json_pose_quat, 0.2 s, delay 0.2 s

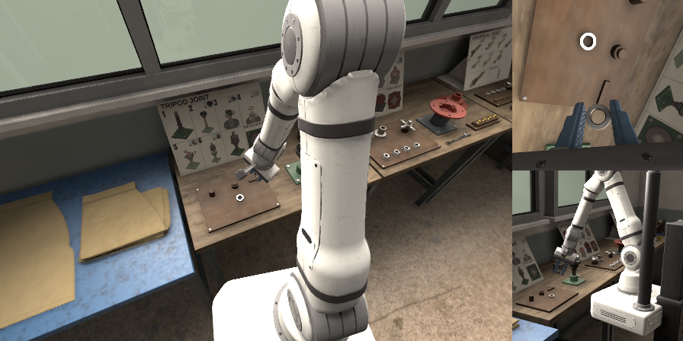R 496 40 953, 35 9 -93, 75 56 34, 28. Camera 0 136 1575, 63 -12 -76, -19 -98 0
{"arm": {"position": [0.496, 0.040, 0.953], "rotation": [0.139, 0.451, 0.873, 0.121], "gripper": 0.028}}

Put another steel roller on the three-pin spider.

{"arm": {"position": [0.512, -0.038, 0.980], "rotation": [0.291, 0.236, 0.926, 0.041], "gripper": 0.001}}
